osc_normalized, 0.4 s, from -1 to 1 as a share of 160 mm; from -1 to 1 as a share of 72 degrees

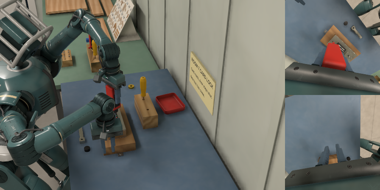R 417 -274 993, 0 1 -100, -96 -29 0, 22. L 419 -75 1087, 0 0 -100, -72 70 0, 42. Base. Camera 622 -1318 1932, -6 83 -55, 100 5 -2

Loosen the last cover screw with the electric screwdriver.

[0.000, 0.000, 0.000, 0.000, 0.000, 0.000, 0.60, -0.001, -0.019, -0.003, 0.000, 0.000, 0.000, 0.42, 0.000, 0.000, 0.000]
